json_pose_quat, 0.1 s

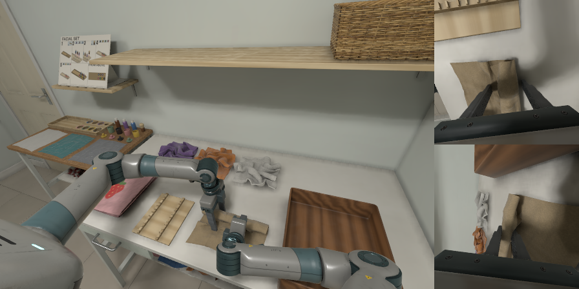R 598 -59 829, 85 8 -53, -53 1 -85, 24. L 591 43 817, 2 -8 -100, 100 -1 2, 83. Base. Camera 101 -190 1533, 77 33 -54, 36 -93 -7
{"right": {"position": [0.598, -0.059, 0.829], "rotation": [0.368, -0.628, 0.607, -0.318], "gripper": 0.024}, "left": {"position": [0.591, 0.043, 0.817], "rotation": [0.039, 0.711, 0.702, -0.021], "gripper": 0.083}, "base": [0.000, 0.000, 0.000]}

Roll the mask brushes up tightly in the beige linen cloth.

{"right": {"rotation": [0.369, -0.627, 0.608, -0.318], "gripper": 0.020}, "left": {"position": [0.591, 0.042, 0.815], "rotation": [0.031, 0.711, 0.702, -0.029]}}
